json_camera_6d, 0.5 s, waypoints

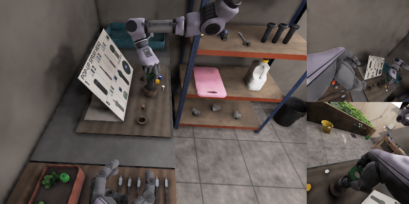R -9 -140 881, -4 68 73, 62 59 -52, 43, tips 15 18 124, 23 76 125, 5 76 125, -12 43 56, -28 40 51. L -42 133 330, 17 -35 92, 98 18 -11, 52, tips 15 -14 125, 23 -80 126, 5 -81 125, -11 -40 66, -27 -37 60. Base. Camera 1563, 4 -68 -73
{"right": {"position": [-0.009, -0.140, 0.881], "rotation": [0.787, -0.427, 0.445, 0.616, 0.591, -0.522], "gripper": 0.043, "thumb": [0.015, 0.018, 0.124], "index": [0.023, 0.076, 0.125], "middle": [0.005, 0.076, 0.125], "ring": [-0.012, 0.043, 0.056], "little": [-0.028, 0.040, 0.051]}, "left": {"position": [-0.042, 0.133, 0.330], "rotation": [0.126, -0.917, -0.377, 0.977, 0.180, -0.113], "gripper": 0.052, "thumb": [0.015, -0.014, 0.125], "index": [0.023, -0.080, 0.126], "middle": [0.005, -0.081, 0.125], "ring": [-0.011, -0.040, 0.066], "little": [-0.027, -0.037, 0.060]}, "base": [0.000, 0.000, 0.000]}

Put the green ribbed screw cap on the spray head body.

{"right": {"position": [-0.013, -0.146, 0.903], "rotation": [0.787, -0.427, 0.445, 0.615, 0.591, -0.521], "gripper": 0.028, "thumb": [0.019, 0.059, 0.109], "index": [0.021, 0.053, 0.119], "middle": [0.005, 0.054, 0.118], "ring": [-0.012, 0.043, 0.056], "little": [-0.027, 0.040, 0.051]}, "left": {"position": [-0.042, 0.133, 0.330], "rotation": [0.127, -0.917, -0.377, 0.977, 0.181, -0.113], "gripper": 0.052, "thumb": [0.015, -0.013, 0.125], "index": [0.024, -0.080, 0.126], "middle": [0.005, -0.081, 0.126], "ring": [-0.011, -0.040, 0.066], "little": [-0.027, -0.037, 0.060]}, "base": [0.000, 0.000, 0.001]}
